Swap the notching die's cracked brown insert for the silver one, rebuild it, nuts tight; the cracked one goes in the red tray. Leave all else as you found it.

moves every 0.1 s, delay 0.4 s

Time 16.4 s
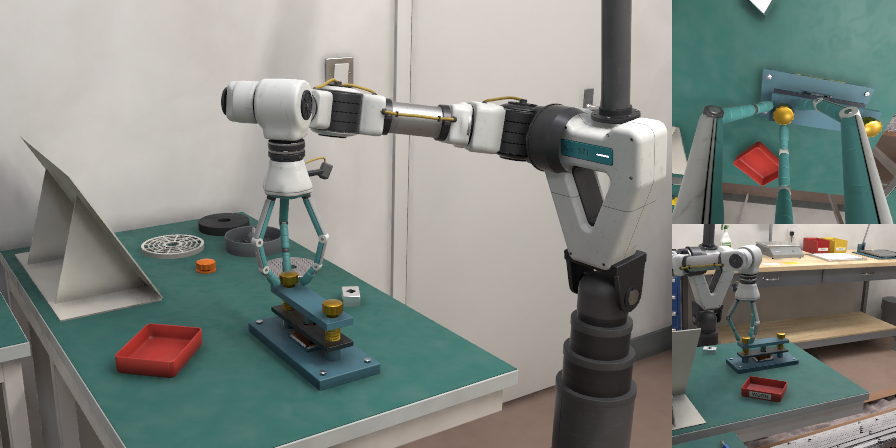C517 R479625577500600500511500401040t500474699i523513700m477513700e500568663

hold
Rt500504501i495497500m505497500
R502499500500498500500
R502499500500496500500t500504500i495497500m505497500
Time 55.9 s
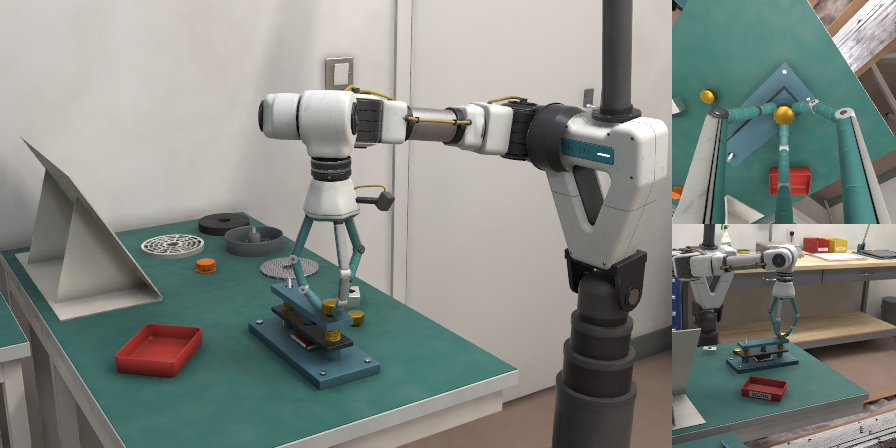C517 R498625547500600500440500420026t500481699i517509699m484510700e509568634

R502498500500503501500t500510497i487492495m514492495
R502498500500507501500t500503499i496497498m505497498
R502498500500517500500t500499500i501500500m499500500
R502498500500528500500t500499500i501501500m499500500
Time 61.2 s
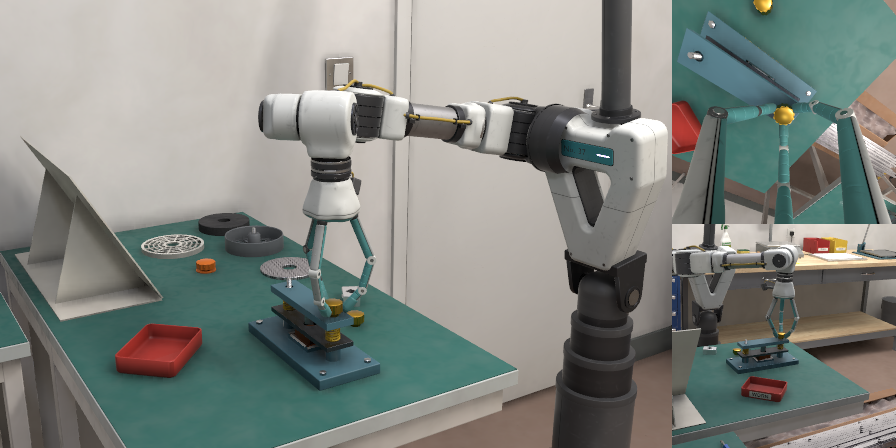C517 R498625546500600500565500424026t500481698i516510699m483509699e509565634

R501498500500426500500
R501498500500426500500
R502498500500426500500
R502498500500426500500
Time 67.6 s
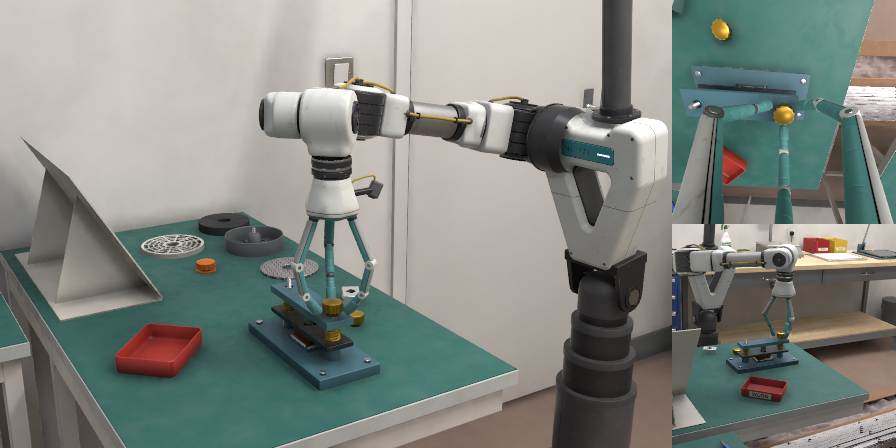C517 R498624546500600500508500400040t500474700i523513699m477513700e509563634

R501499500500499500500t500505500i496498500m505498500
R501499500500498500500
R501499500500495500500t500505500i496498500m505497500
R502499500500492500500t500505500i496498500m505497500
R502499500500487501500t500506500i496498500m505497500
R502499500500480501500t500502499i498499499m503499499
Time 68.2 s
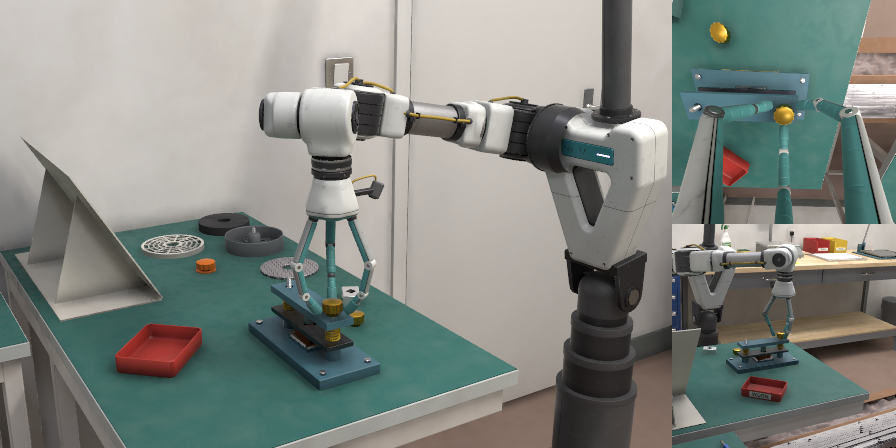C517 R498624547500600500506500400038t500475700i522513699m478512700e509563634

R502499499500470500500t500507497i491494497m511494496
R501499499500459500500t500514495i484489493m519490492
R502499499500447500500t500517494i480487492m523488491
R502498500500437500500
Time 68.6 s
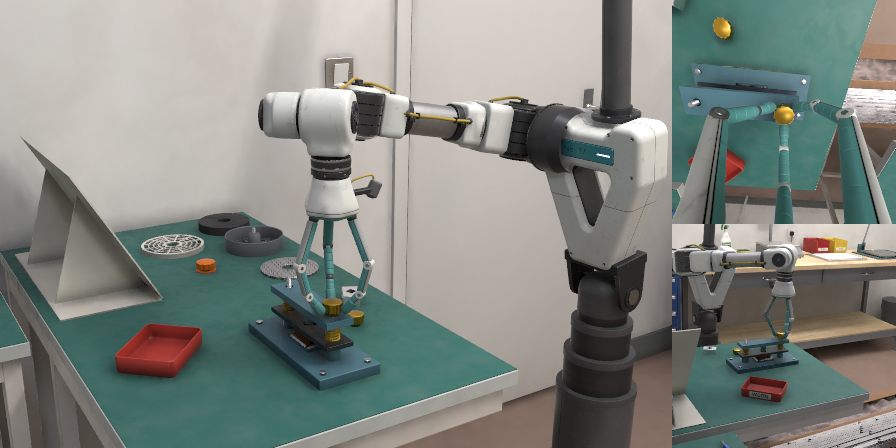C517 R498624547500600500514500401029t500480700i518511700m482510700e509564635

R502498500500430500500t500514496i483490494m518490493
R502498500500427500500t500511497i487491495m515492495
R502498500500426501500
R502498500500426501500
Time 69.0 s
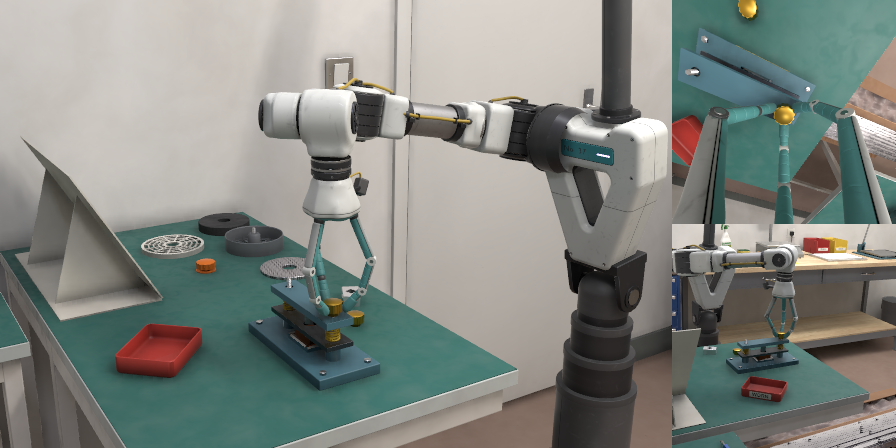C517 R498624546500600500551500414026t500481699i517510699m483509699e509564634

R502498500500426501500
R502498500500426500500
R502498500500426500500
R502498500500426500500
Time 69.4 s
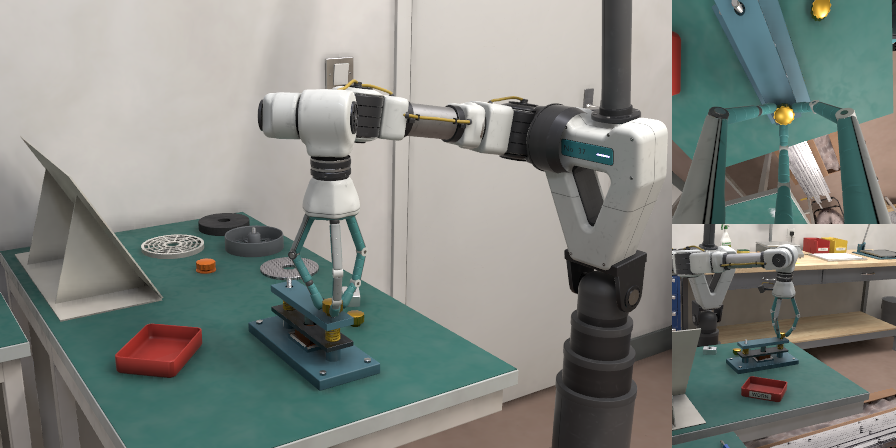C517 R498624546500600500593500464026t500481699i517510699m483509699e509565634

R502498500500426501500
R502498500500426501500
R501498500500426500500
R501498500500426500500
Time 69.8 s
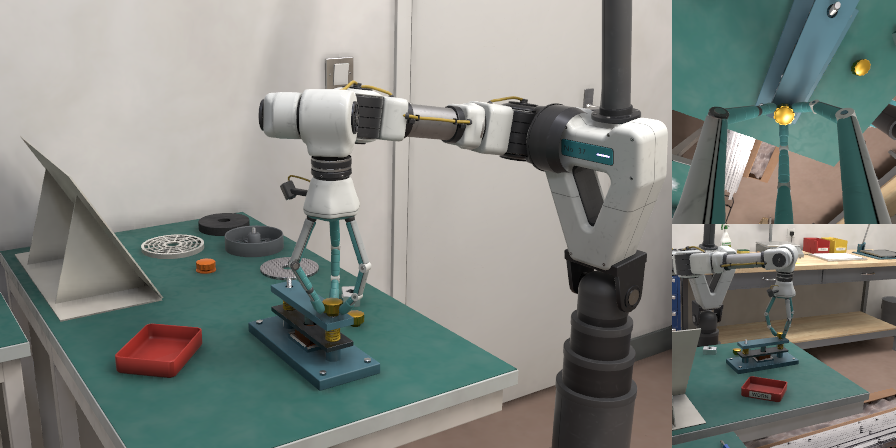C517 R498624546500600500586500552026t500481699i517510699m483510699e509565634

R501498500500426500500
R501498500500426500500
R501498500500426500500
R501498500500426500500
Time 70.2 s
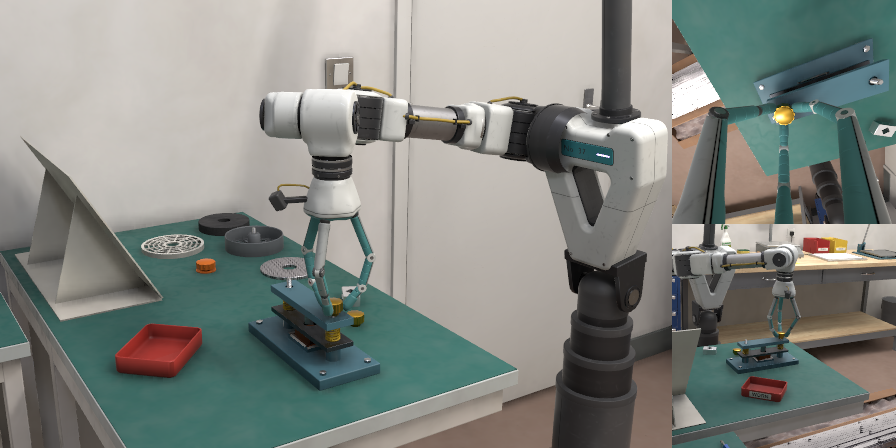C517 R498624546500600500522500598026t500481699i517510699m483510699e509566634

R501498500499426500500
R502498500499426500500t500513496i485490494m518491493
R501498500500426500500t500515495i483489493m521490492
R501498500500426501500i481488493m521489492
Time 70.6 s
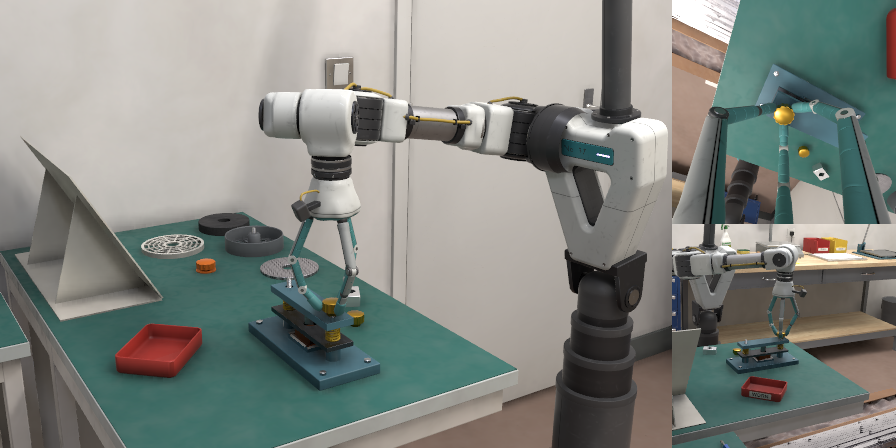C517 R498624546500600500444500583026t500481699i517510699m483509700e509566634

R501498500500425501500t500511497i487491495m516492494
R502498500500425500500t500512497i486491495m517492494
R502498500500426500500t500514496i484490494m519491493
R502498499500430500500t500511496i486491495m516492494
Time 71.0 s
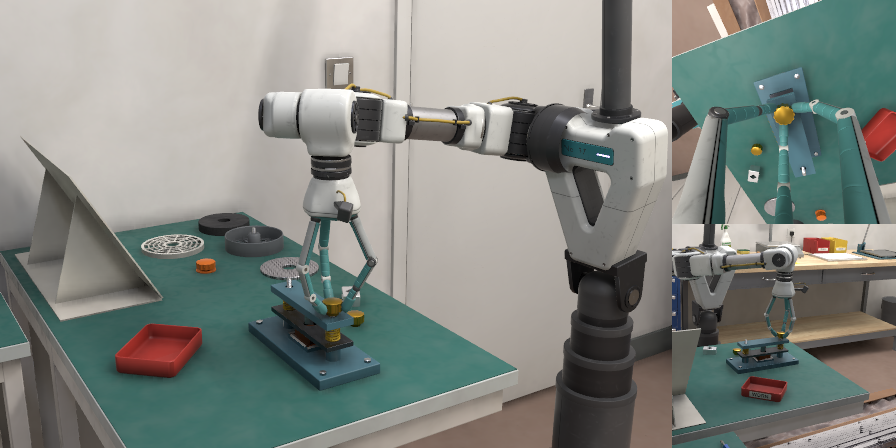C517 R498624547500600500401500517026t500481699i517510699m483509699e509567634

R502498499500448500500
Rt500511497
hold
R502498500
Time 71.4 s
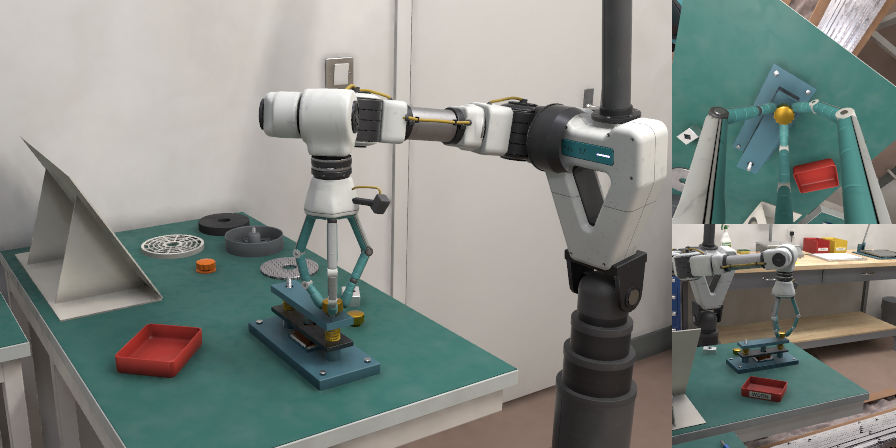C517 R498624547500600500420500440026t500481699i517510699m483510699e509567634

hold
hold
R502498500500503500500t500506499i493496498m508496498
R502498500500507500500t500499500i500499500m500499500
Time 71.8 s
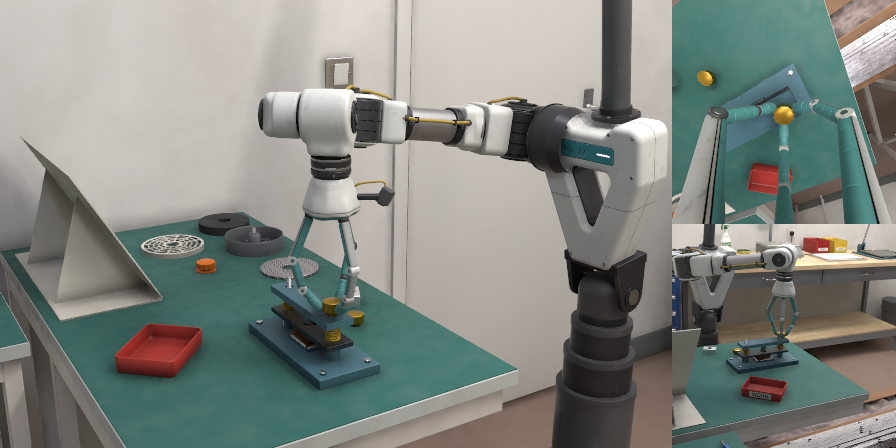C517 R498624546500600500454500411026t500480699i517510699m483509699e509567634

R502498500500517500500i501500500m499500500
R502499500500528501500t500498500i501501500m499501500
R502499500500543501500t500498500i501502500m499501500
R501499500500556500500t500497500i502502500m498501500
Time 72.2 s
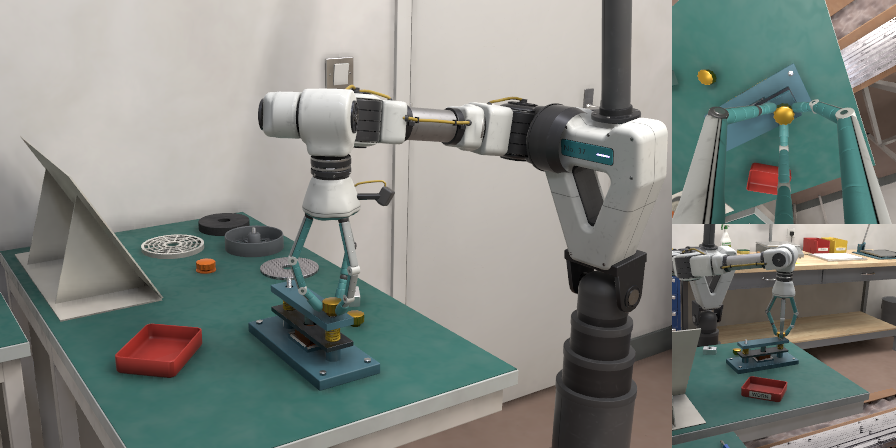C517 R498624547500600500453500412027t500480699i517510699m483510700e509567634

R501499500500565500500t500497500i503502500m497501500
R501499500500570500500
R502499500500571500500i502501500m498501500
R502499500500572500500t500499500
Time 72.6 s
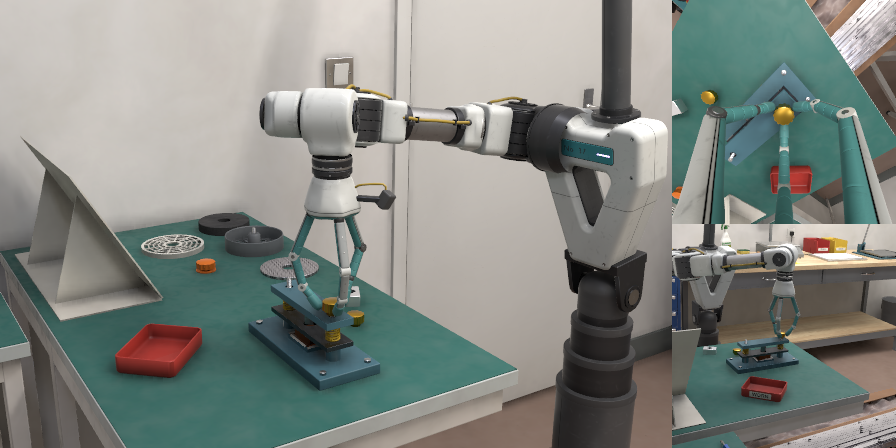C517 R498624546500600500427500431032t500477699i519511699m481511700e509567634

R502499500500572500500
R501499500500572500500e501497500
R501499500500572500500
R501498500500571500500
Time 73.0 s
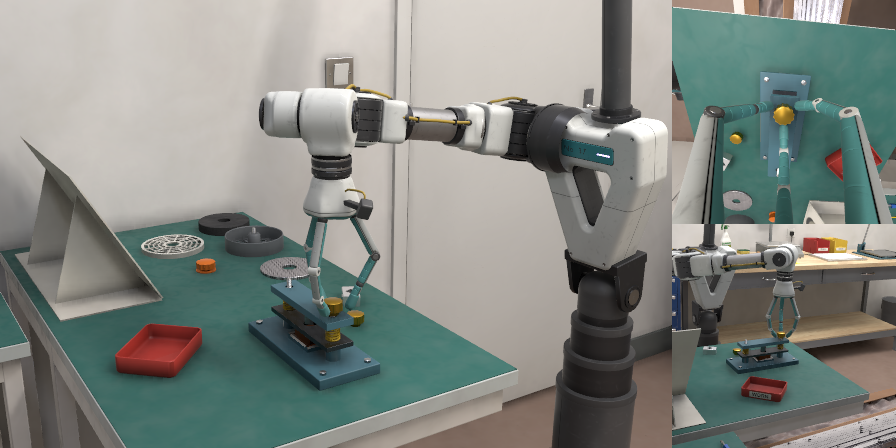C517 R498624546500600500400500500038t500475699i522513699m478512700e509567634

R502499500500571500500
R502499500500571500500
R502499500500572500500
R502499500500572500500
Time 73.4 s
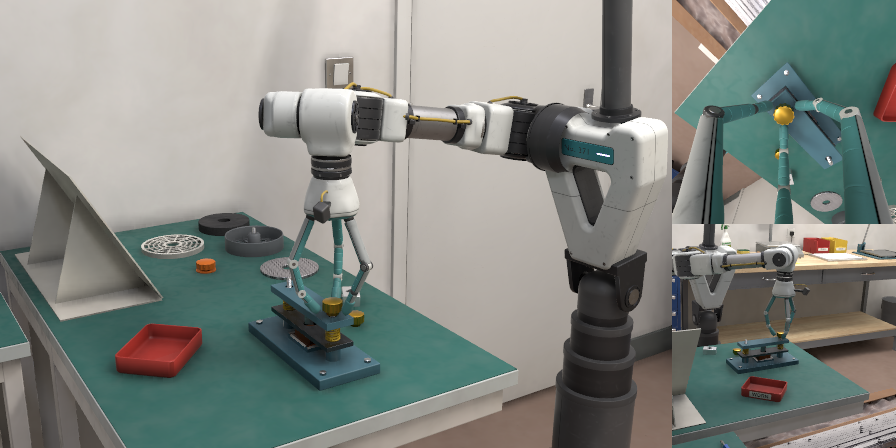C517 R498624546500600500423500563039t500474699i522513699m478513700e509566634

R501499500500572500500
R501499500500572500500
R501499500500572500500
R502499500500572500500
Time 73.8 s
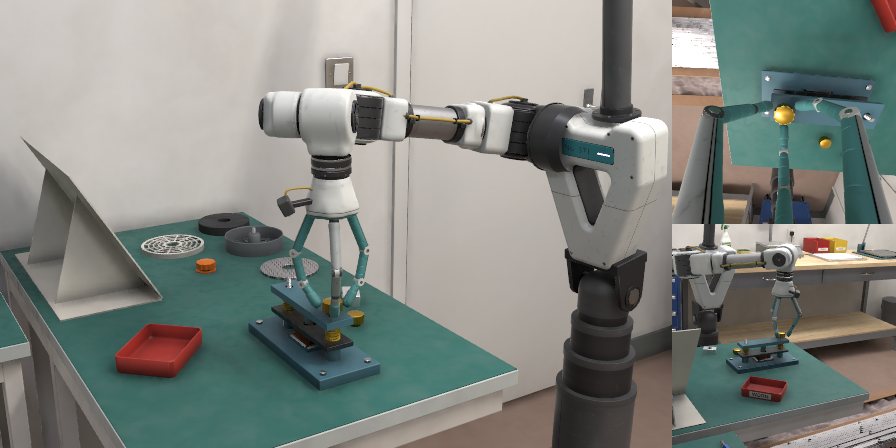C517 R498624547500600500499500600039t500474699i522513699m478513700e509566634

R502499500500571500500
R502499500500571500500
R501499500500572500500
R501499500500572500500
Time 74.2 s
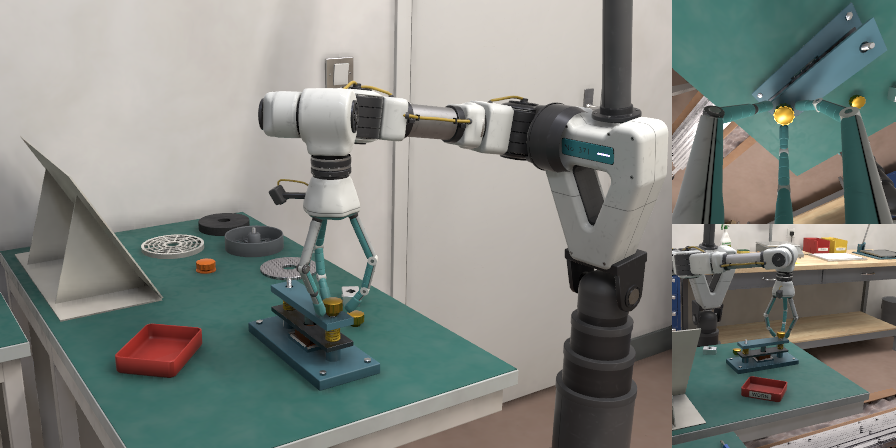C517 R498624546500600500570500571039t500474699i522513699m478513700e509565634

R501499500500572500500
R502498500500572500500
R502498500500572499500
R502499499500571499500
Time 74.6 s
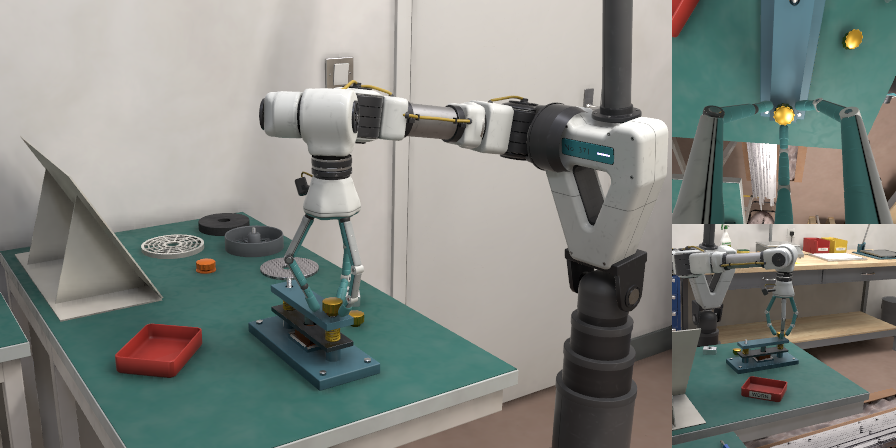C517 R498624546500600499599500511039t500474699i522513699m478513700e509565635

R502499499500571499500
R502499500500568500500
R502499500500550500500
R501499500500529500500
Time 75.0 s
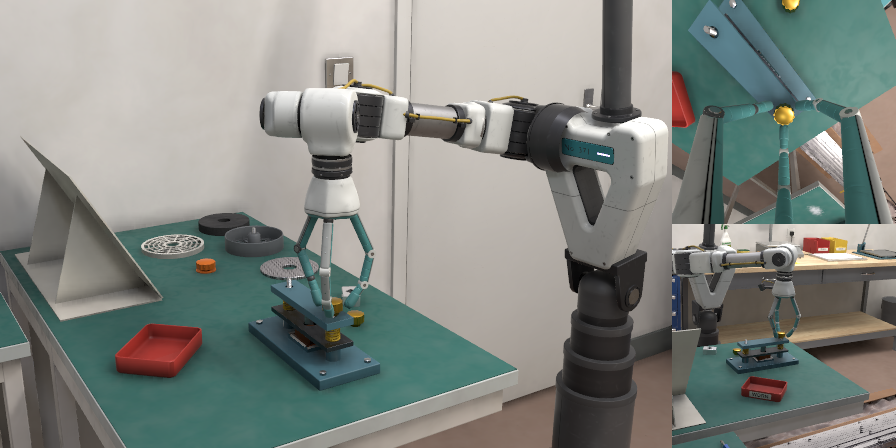C517 R498624547500600500571500430039t500474699i522513699m478513700e509565635

R501499500
hold
hold
hold
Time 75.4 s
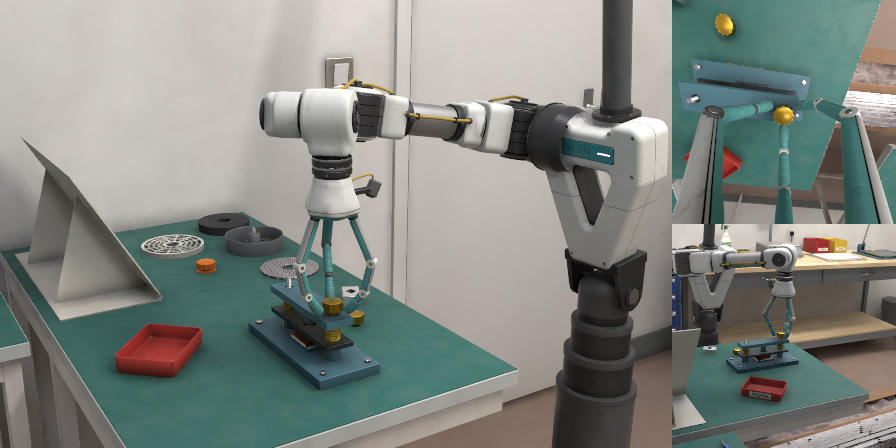C517 R498624546500600500512500401039t500474699i522513699m478513700e509564634

R501498500500499500500t500505500i496497500m505497499
R501499500500498500500
R502499500500495500500t500505500i496498500m505497500
R502499500500492501500t500505500i496498500m504498500
R502499500500487501500t500499500i495498500m500501500
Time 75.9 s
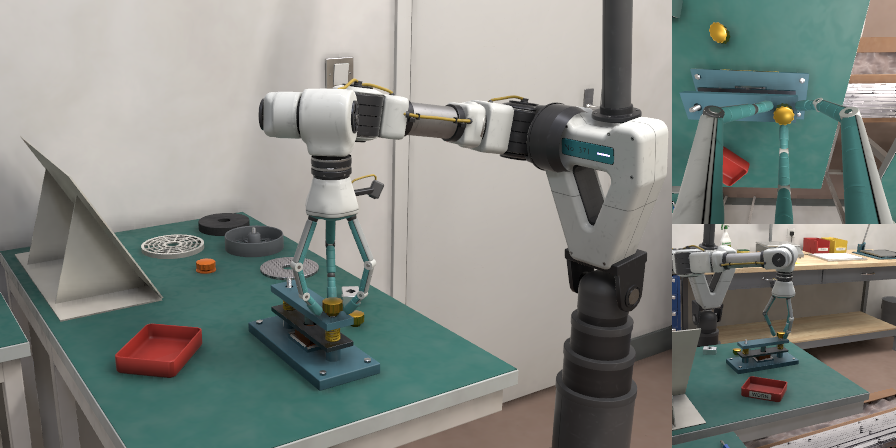C517 R498624546500600500506500400039t500474699i522513699m478513700e509564634

R502499500500480501500t500503499i496497499m505498499
R501499500500470500500t500509497i489493496m513493496
R501499500501459500500t500513496i487490494m517491494
R501499500501447500500
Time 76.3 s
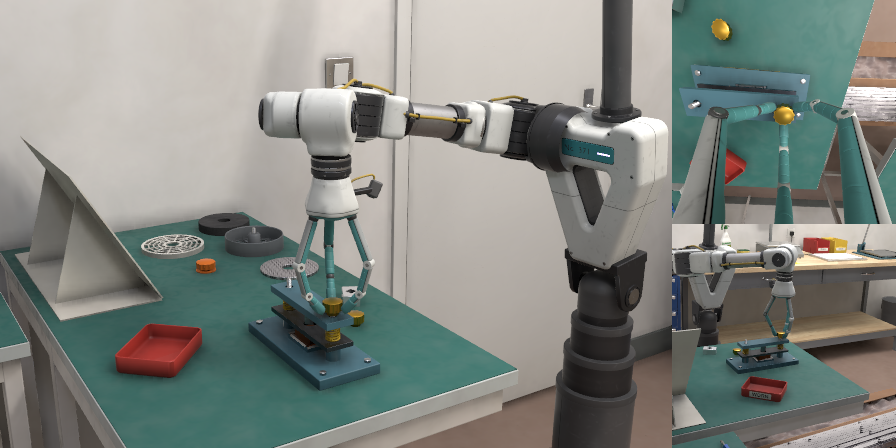C517 R498624547500600500511500401029t500479700i518511700m482510700e509564634

R502498500500437500500
R502498500500430500500i487489495
R502498500500427500500i488489495
R502498500500426501500
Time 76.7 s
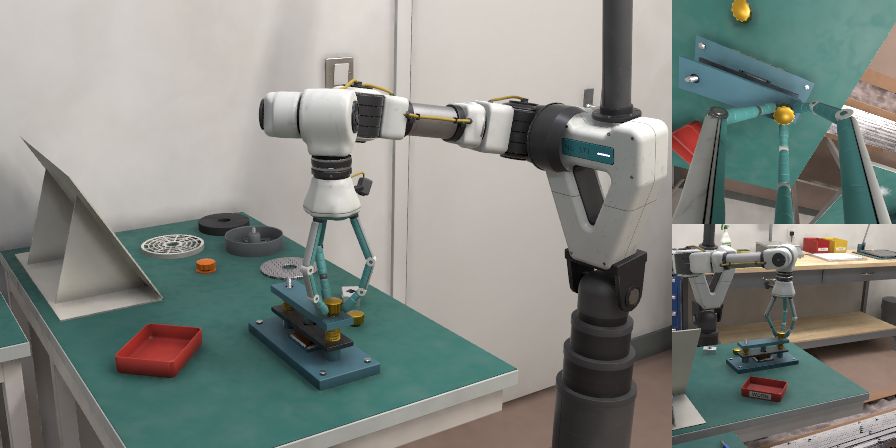C517 R498624546500600500544500410027t500480699i516511699m483509699e509565634

R501498500500426501500
R501498500500426501500
R501498500500426500500
R501498500500426500500
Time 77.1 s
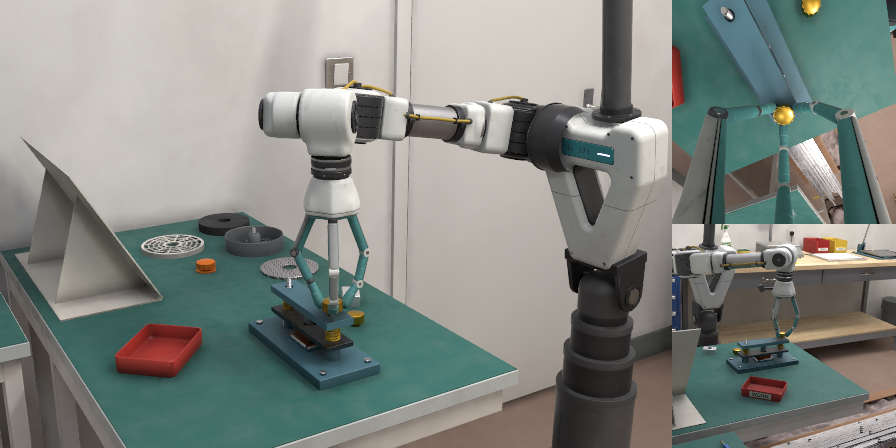C517 R498624546500600500593500464027t500480699i517511699m483509699e509565634

R501498500500426500500
R501498500500426501500
R502498500500426501500
R502498500500426500500i487488494m516491494
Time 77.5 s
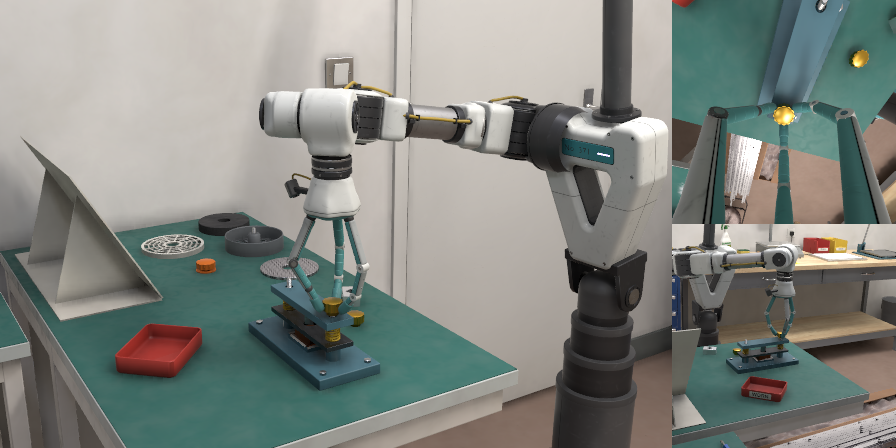C517 R498624546500600500594500533027t500480699i517511699m483509699e509566634

R501498500500425500500t500513496i486487494m517491494
R501498499500425500500t500511497i488489495m515492495
R502498499500425500500
R502498500500426500500
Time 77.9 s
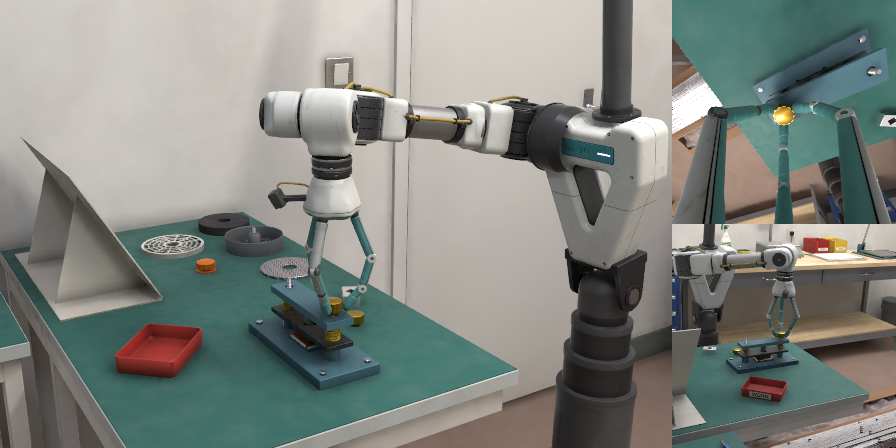C517 R498624547500600500532500595027t500480699i517511699m483509699e509566634

R502498500500426500500
R502498500500426500500
R502498500500426500500
R502498500500426500500
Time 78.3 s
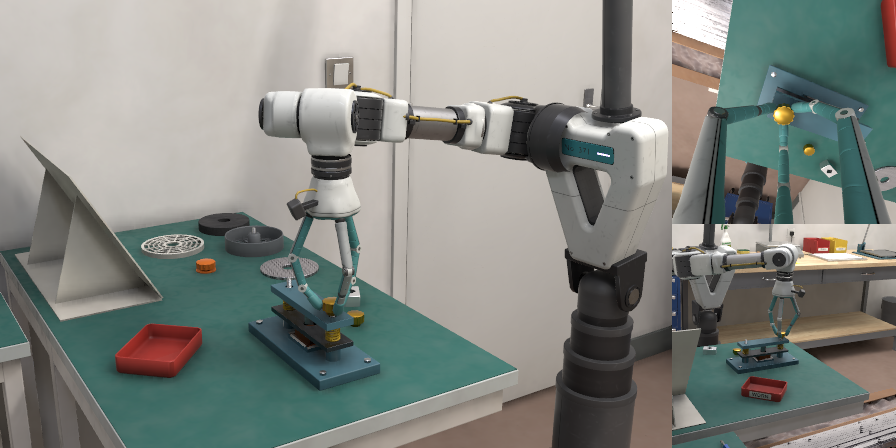C517 R498624547500600500453500588027t500480699i517510699m483509699e509566634

R502498500500426500500
R502498500500426500500
R502498500500426500500
R502498500500426500500
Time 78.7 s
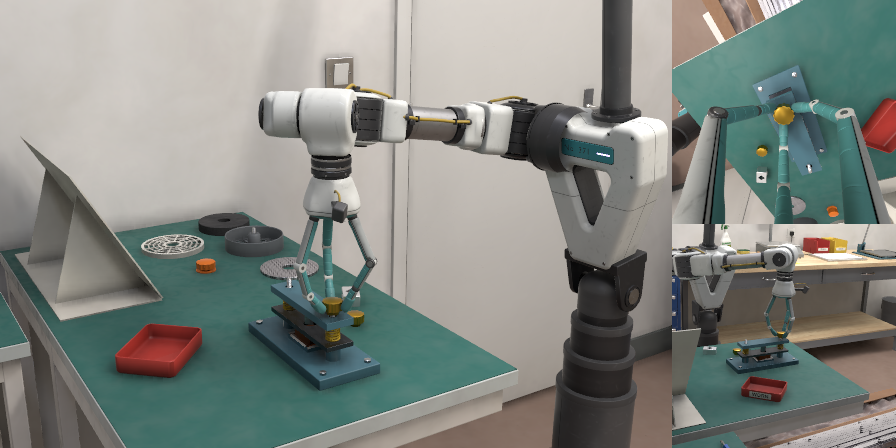C517 R498624547500600500404500527027t500480699i517510699m483509699e509567634

R502498500500429500500
R502498500500448500500
R502498500500470500500
hold
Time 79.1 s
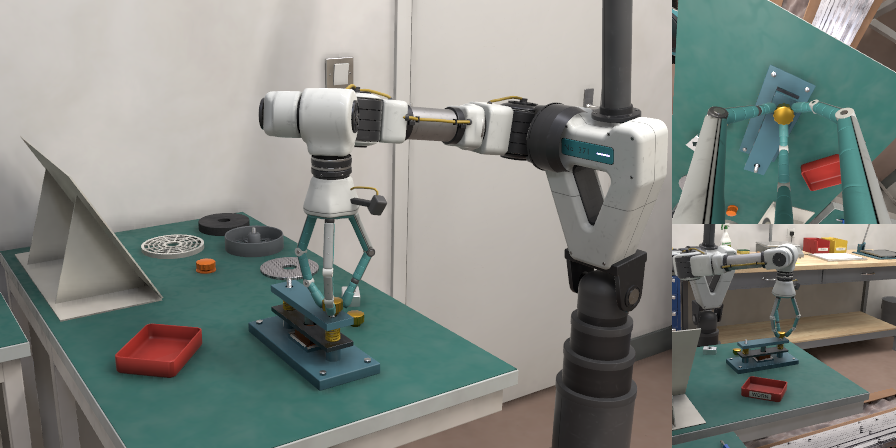C517 R498624546500600500414500449027t500480699i517510699m483509699e509567634

hold
hold
hold
R502498500500503500500t500506499i494494498m508496498
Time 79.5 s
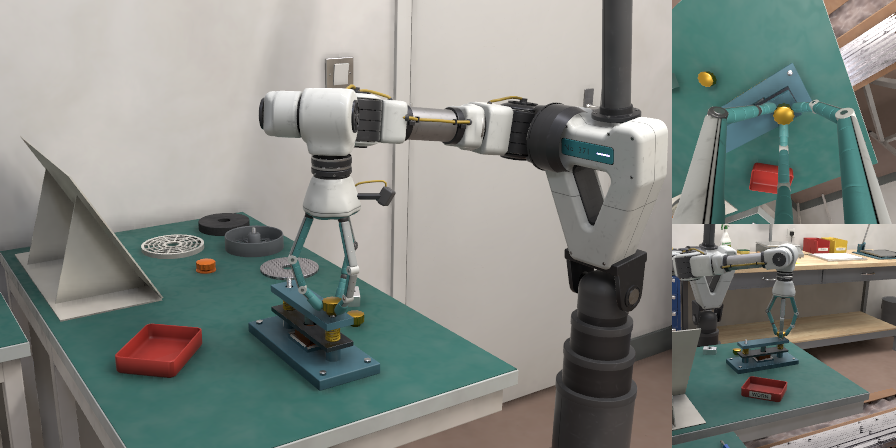C517 R498624546500600500451500413027t500480699i517510699m483509699e509567634

R502498500500507500500t500499500i500500501m500500501
R502498500500517500500i501500500m499500500
R502498500500528500500t500499500i501501500m499500500
R502499500500543500500t500498500i502501499m499501499
R501499500500556500500t500497499m498501499
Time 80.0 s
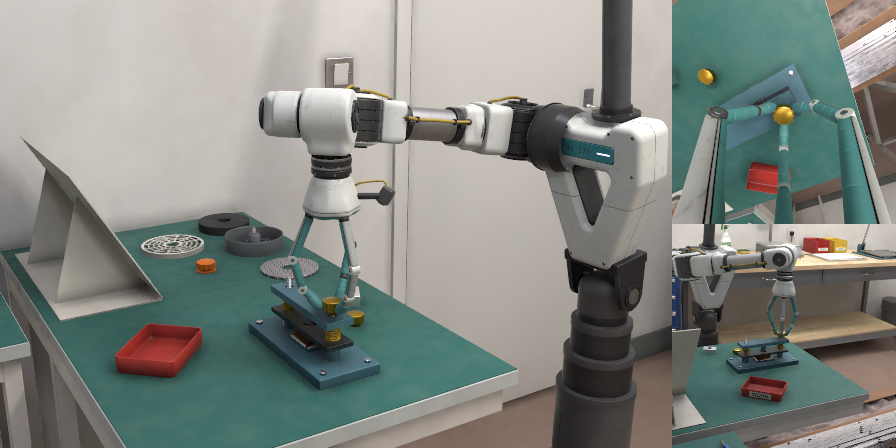C517 R498624546500600500454500411027t500480699i517510699m483509699e509567634

R501499500500565500500t500497500i503502500m497501500
R501499500500569500500m497502500
R501499500500570500500i502501500
R502499500500571500500t500499500e500497500
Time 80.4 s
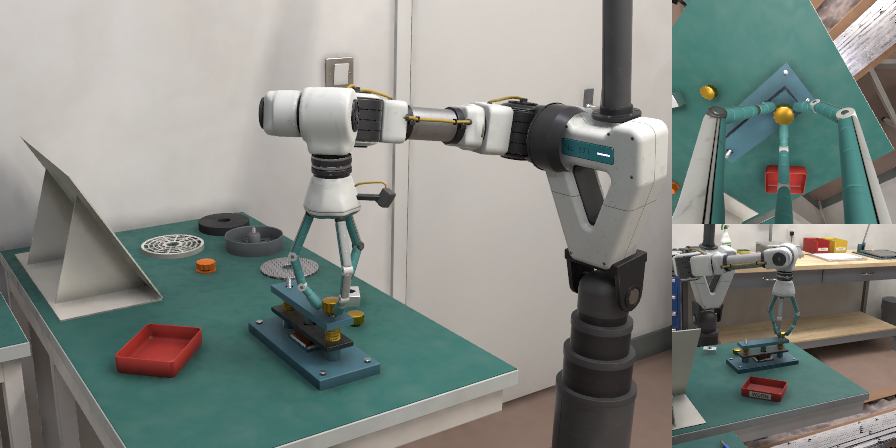C517 R498624546500600500433500426031t500478699i519511700m481511700e509567634

R502499500500571500500i501500500
R502499500500571500500
R501499500500571500500
R501499500500571500500
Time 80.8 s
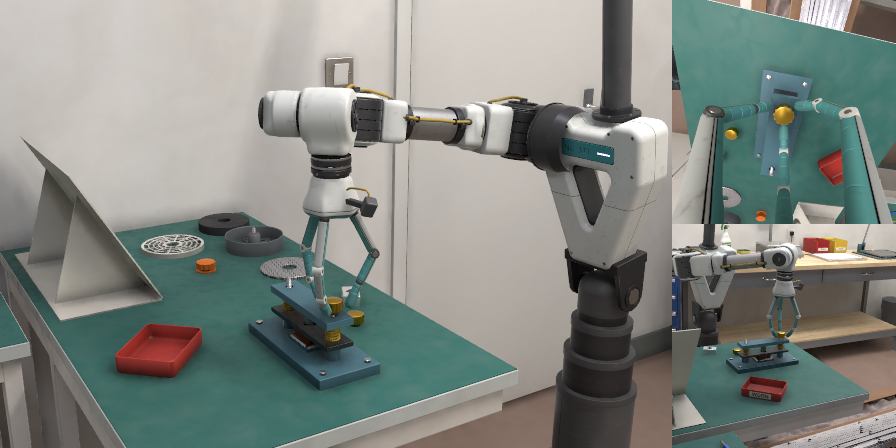C517 R498624546500600500402500480038t500475699i521513699m478512700e509567634

R501499500500571500500
R502499500500571500500
R502499500500571500500
R502499500500571500500
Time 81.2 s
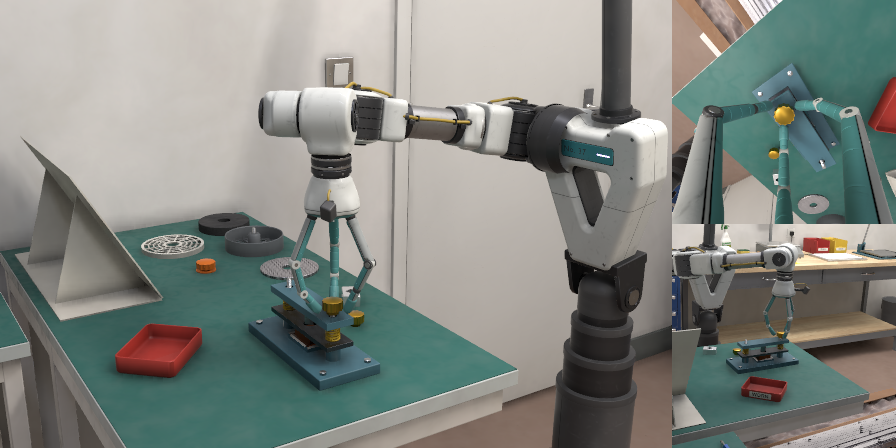C517 R498624546500600500416500554039t500474699i522513699m477513700e509566634

R501499500500572500500
R501499500501572500500
R501499500501571500500
R502499500500571500500
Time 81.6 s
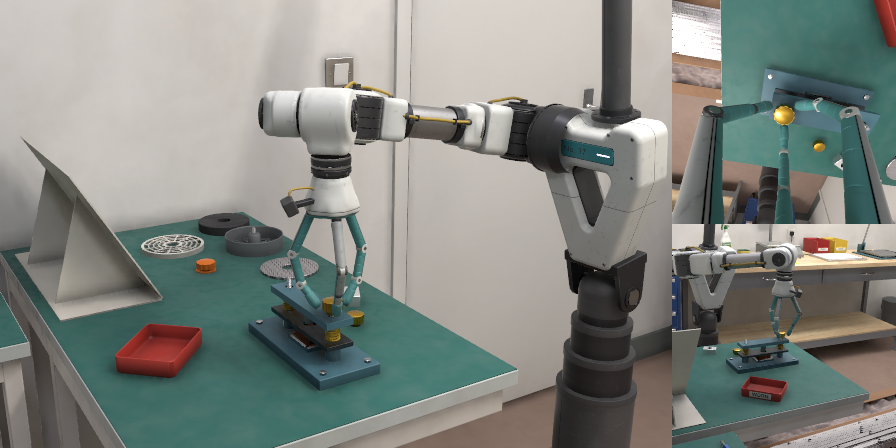C517 R498624546500600500487500599039t500474699i522513699m477513700e509566634

R502499500500571500500
R502498500500568500500
R502498500500550500500
hold
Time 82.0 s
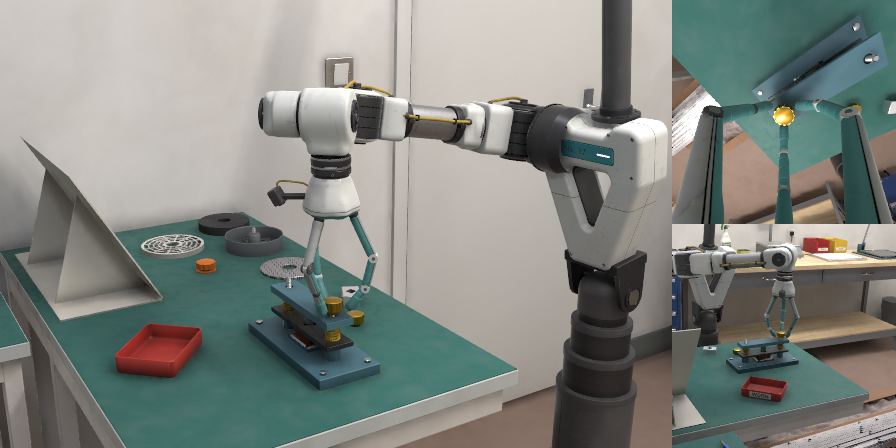C517 R498624547500600500561500579039t500474699i522513699m477513700e509565634

hold
hold
R501499500
hold
